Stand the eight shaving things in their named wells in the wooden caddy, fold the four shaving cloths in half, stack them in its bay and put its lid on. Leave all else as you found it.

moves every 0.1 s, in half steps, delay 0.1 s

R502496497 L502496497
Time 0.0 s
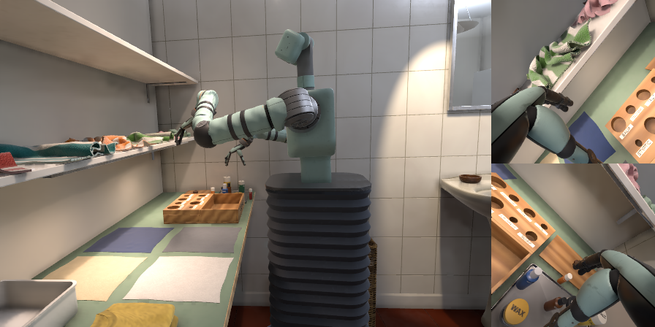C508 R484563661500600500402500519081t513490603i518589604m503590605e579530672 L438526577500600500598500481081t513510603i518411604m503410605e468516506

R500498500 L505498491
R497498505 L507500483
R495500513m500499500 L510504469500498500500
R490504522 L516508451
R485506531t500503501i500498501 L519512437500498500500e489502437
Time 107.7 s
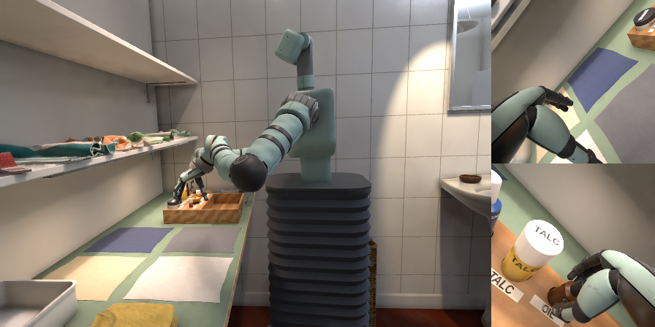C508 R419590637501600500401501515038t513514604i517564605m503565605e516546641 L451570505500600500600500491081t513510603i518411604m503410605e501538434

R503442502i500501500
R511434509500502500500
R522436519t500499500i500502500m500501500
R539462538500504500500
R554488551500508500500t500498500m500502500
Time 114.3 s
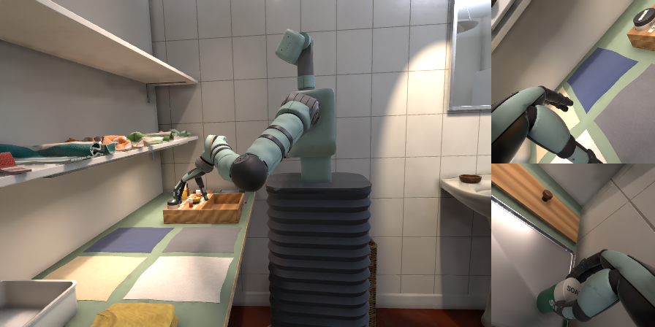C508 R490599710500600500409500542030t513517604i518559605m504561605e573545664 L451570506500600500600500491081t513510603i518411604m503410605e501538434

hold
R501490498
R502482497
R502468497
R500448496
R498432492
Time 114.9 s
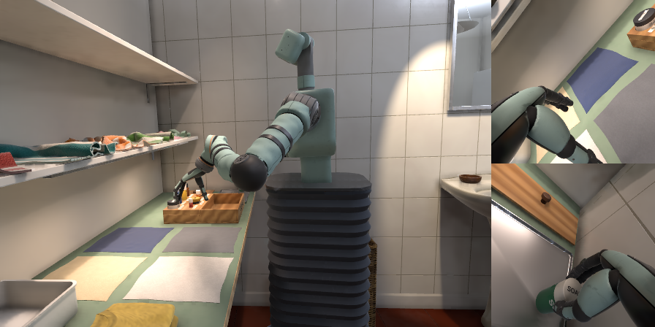C508 R490596710500600500409500542030t513517604i518559605m503561605e574544665 L451570506500600500600500491081t513510603i518411604m503410605e501538434

R493422484e508476514
R485428469500498500500
R474448449500496500500
R464466437498494499500
R459480429498494499500
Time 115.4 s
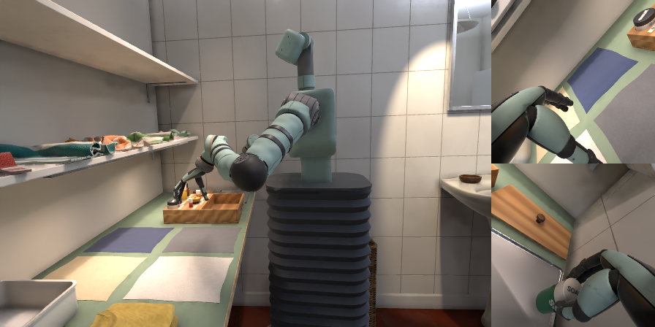C508 R486578703500600501409500541030t513517604i518559605m503561605e576538668 L451570506500600500600500491081t513510603i518411604m503410605e501538434

R456488427499494502500
R455492429499492502500
R456494432500490500500
R454494431500490500500
R452496430499492502500
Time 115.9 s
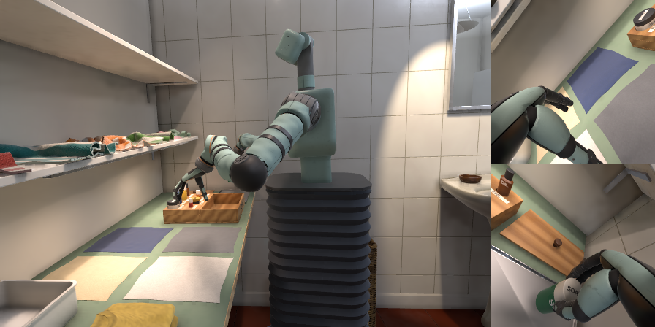C508 R474576684501600501406500534030t513517604i518559605m503561605e568540668 L451570506500600500600500491081t513510603i518411604m503410605e501538434

R452496430499492502500e451522484
R454496431500490500500e451522482
R454496431500490500500
R454496431499490502500
R453496432499490502500
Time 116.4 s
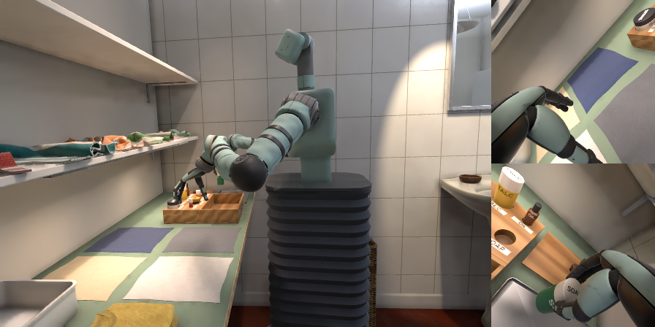C508 R459576663500600501403500525030t513517604i518559605m503561605e552546663 L451570505500600500600500491081t513510603i518411604m503410605e501538434

R451496432498490499500
R454496431500492500500
R456498434499492502500
R459504438499494502500
R467508449500496500500
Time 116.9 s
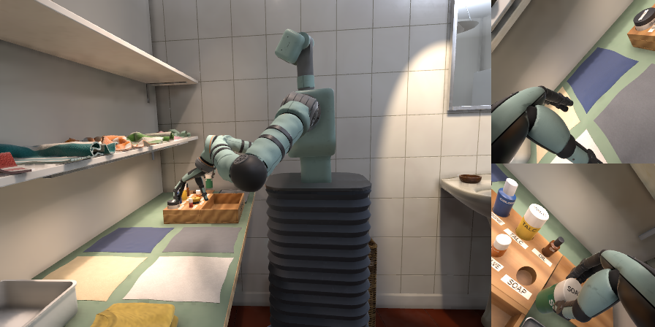C508 R447576646500600500402500518030t513517604i518559605m503561605e540548657 L451570505500600500600500491081t513510603i518411604m503410605e501538434

R476512461
R483512472
R491508483
R496502491
hold
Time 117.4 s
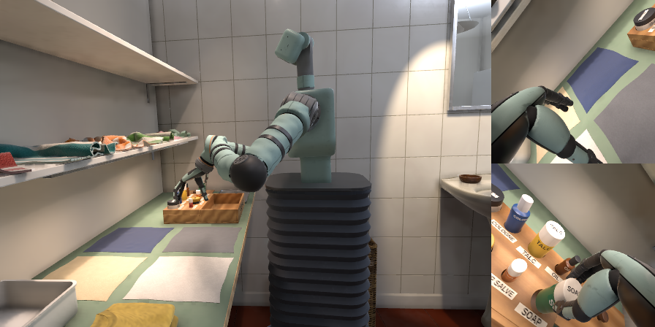C508 R440580636501600500401501516030t513517604i518559605m503561605e533550651 L451570505500600500600500491081t513510603i518411604m503410605e501538434

Rt500516497i500489498m501493498
hold
hold
hold
hold
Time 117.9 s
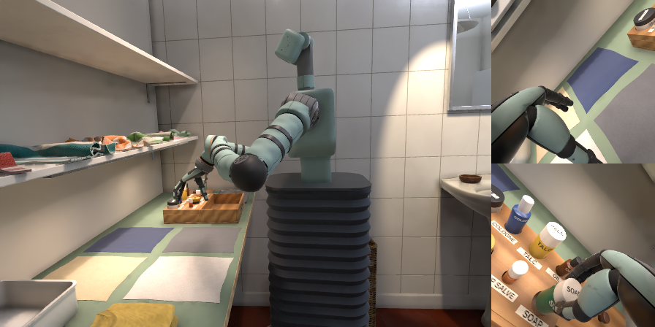C508 R439580636501600500401501516030t512516604i518558605m504560605e533550651 L451570505500600500600500491081t513510603i518411604m503410605e501538434

R504498500
hold
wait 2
R502498501
hold
R502500501499500502500t502517496i499490497m500494498
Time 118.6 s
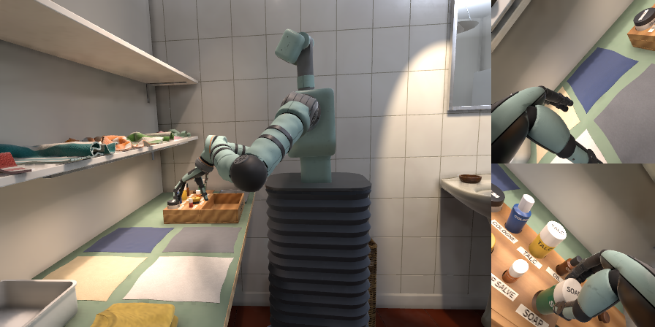C508 R440581636500600500401500516030t512516605i518558605m504560605e533550651 L451570505500600500600500491081t513510603i518411604m503410605e501538434

R502502501498500503500
R500504500
R501506498499500502500
R503508499
R503508499
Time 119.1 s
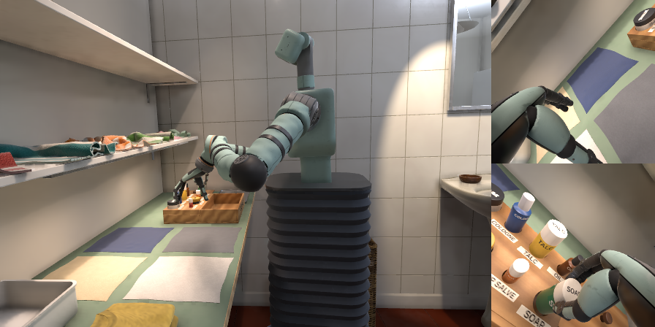C508 R439583636499600499401499516030t512516604i518558605m504560605e534551651 L451570505500600500600500491081t513510603i518411604m503410605e501538434

R503508499
R502508501
R500506500
R501506498
R503506499
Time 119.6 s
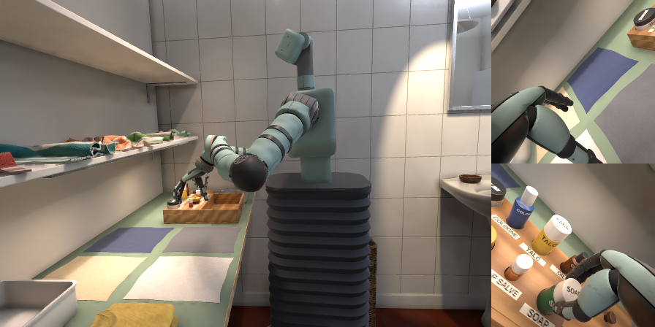C508 R439586636499600499401499516030t512516604i518558605m504560605e534552650 L451570505500600500600500491081t513510603i518411604m503410605e501538434

R502506501
R502506501
R503506499
R503506499
R503504499
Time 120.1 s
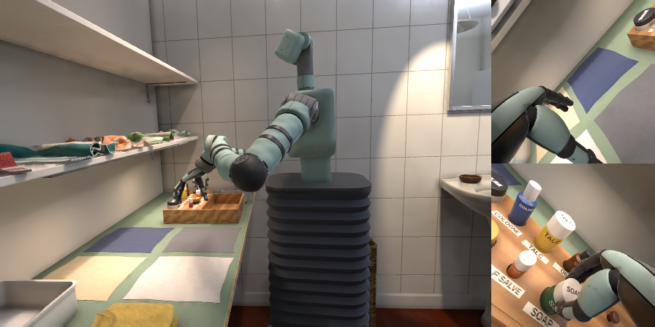C508 R439588636499600499401499516030t512516604i518558605m504560605e535553649 L451570505500600500600500491081t513510603i518411604m503410605e501538434

R503502499
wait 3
R502500501t501509499i499495499m500497499
Rt500499500i500499500m500499500
Ri500501500m500501500
Rt500498500i500501500m500502500
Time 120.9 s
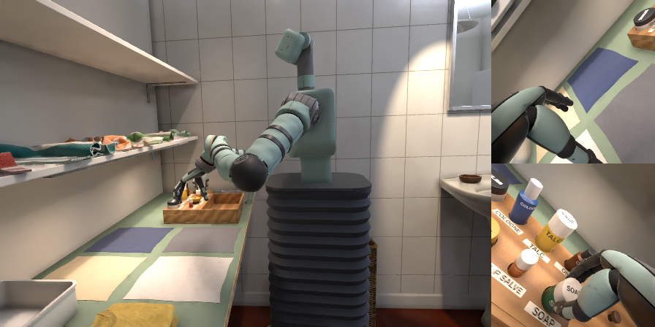C508 R439589636499600499401499516031t513516605i518559605m504561605e535553649 L451570505500600500600500491081t513510603i518411604m503410605e501538434

Rt500499500i500502500m500503500
Rt500498500i500503500m500503500
Rt500493500i500510500m500507500
Rt500494500
Rt500496500
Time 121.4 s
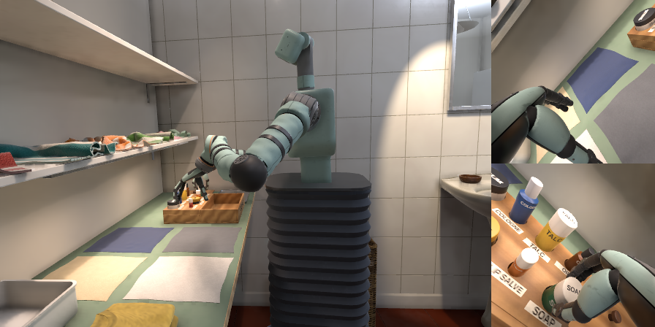C508 R439590636499600499401499516043t513511605i518566606m504566605e535553649 L451570505500600500600500491081t513510603i518411604m503410605e501538434

Rt500499500i500502500
hold
Rm499501500
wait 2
R503488499 L503500499m500501500
R503476499 L503504499t500498501i500502501m500503500
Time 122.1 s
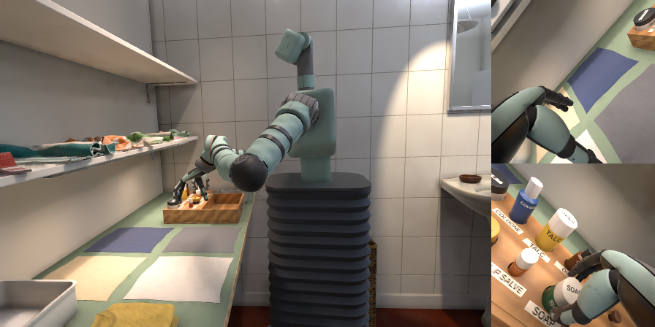C508 R439589636499600499401499516049t513508605i518570606m503570605e535553649 L451570505500600500600500491081t513510603i518411604m503410605e501538434

R502456501501500498500 L504510500t500492502i500505501
R502442497t500501500 L505516498t500498501i500502501
R506444476501498498500 L506522497t500498501i500502501
R513454452 L508524498t500490502i500507501m500505500
R519474433i500499500m500499500 L507524499501502503500t500499500i500503500m500502500
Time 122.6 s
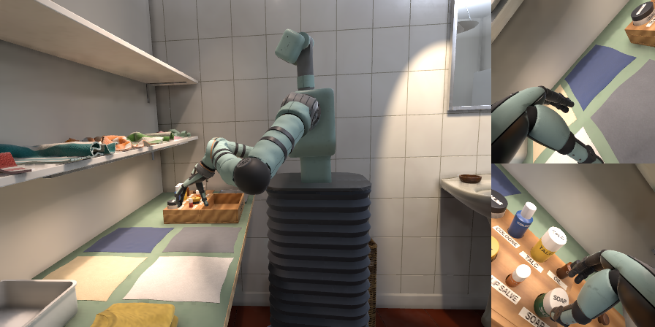C508 R440577632500600500401500515048t513509605i518570606m503570605e533550651 L452576505500600500600500491080t513506605i518414605m503413605e503540434

R523494421500498500500i499500500m501500500 L505526498t500497500i500502500m500505500
R523502417t500505500i500497500m500498500 L506526497t500500499i500497498m500505500
R523504417500498500500t500501500i500499500m500499500 L508526498t500498499i500499498
R523502419500498500500t500505500i500497500m500498500 L507526499t500498499i500503498m500505500
R524502420500498500500t500499500i500500499m500499500 L507524499t500497499m500505500
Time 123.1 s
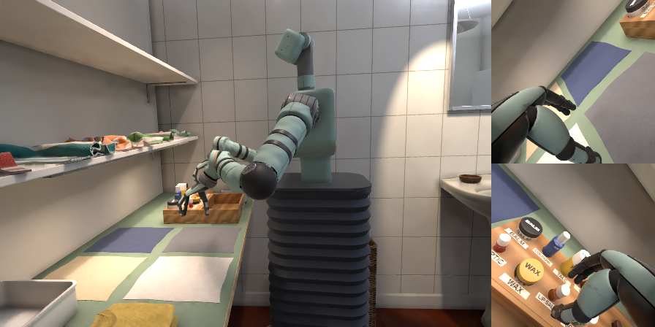C508 R446576610499600500401499514045t513511605i518568606m503569605e531556643 L453584505499600500600501490067t513501605i517421607m504420605e507543434

R524502420500496500500 L507526499499502502500t500495500i500500499m500505500
R523502419i500501500 L505524498t500494500i500504500m500505500
R523502419500498500500 L505524498t500492501i500505500m500502500
R523504417 L505526498t500484500i500512500m500504500
R523508417499498502500 L504526500t500498500i500502500
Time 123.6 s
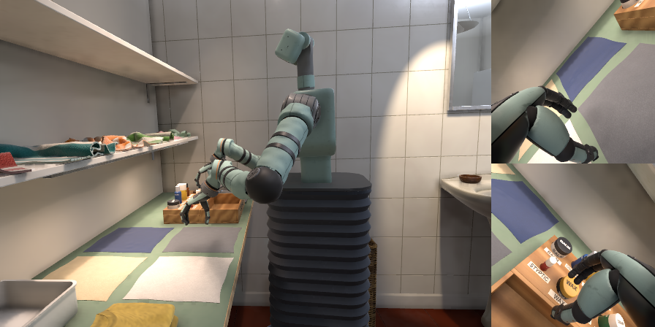C508 R453578585499600501401499512045t512511605i518568605m503568605e529563627 L454592504499600500599501489051t513491605i517429605m504427605e511546434

R523510421 L504524500t500495500i500503500m500504500
R522516423e493510455 L504524500t500505500i500498500m500501500
R521524422500498500500e480496475 L504526500t500502500m500501500
R519532426e468484491 L503526502
R515540433e477490485 L503524502
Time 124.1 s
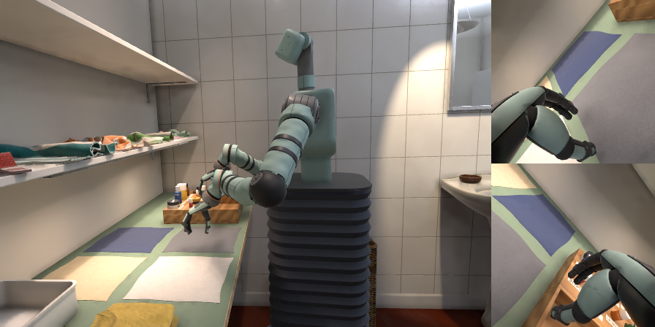C508 R458583565498600501401498510045t513511605i518568605m503568605e527565618 L455600504499600500599501489047t513490605i517430605m504430605e513548435

R513554448e493500480 L503526502i500501500m500501500
R513564461e502504485 L504526500t500499500i500502500m500502500
R507568479e503502495 L504522500t500495500i500503500
R503566495e503500504 L503520502t500499500i500501500
R503556504 L503516502t500495500i500503500m500502500
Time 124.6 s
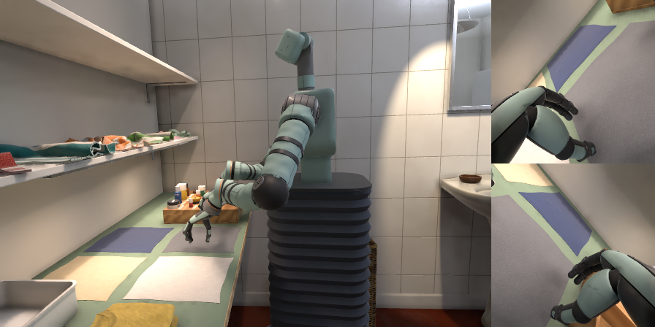C508 R460601553498600501401498510045t513511605i518568605m503568605e524564614 L455607504499600500599501489044t513488605i517432605m504432605e514551436

R503542504 L502512501t500501500i501500500m500501500
R503526504 L502506501
R502516501 L502502501i500499500
hold
R502498501
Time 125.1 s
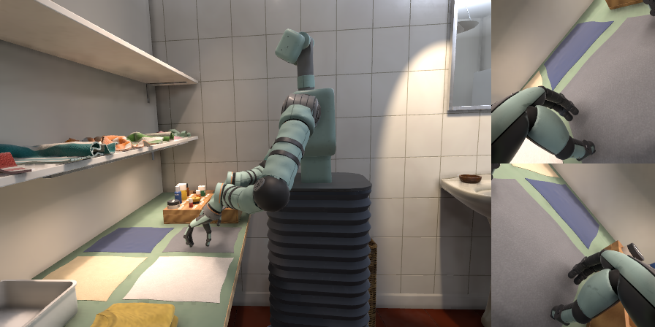C508 R460610554498600501401498510045t513511605i518568605m503568605e525564614 L455610504499600500599501489043t513488605i518433605m504433605e515552437

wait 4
L503496504
hold
hold
hold
R502500501 L502500501
